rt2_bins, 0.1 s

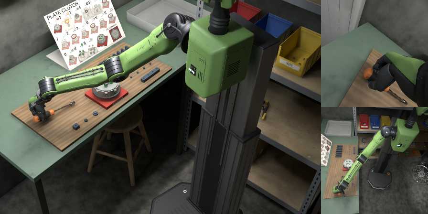R 533 -529 918, -3 12 -99, 20 -97 -12, 26, tips 15 26 124, 23 66 125, 6 67 125, -10 43 56. Base. Camera 1006 868 2317, -46 -56 -69, -79 61 4

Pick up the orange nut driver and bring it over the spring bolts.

0 127 128 134 123 122 129 227 128 127 129 128 128 128 128 128 128 128 128 128 128 128 128
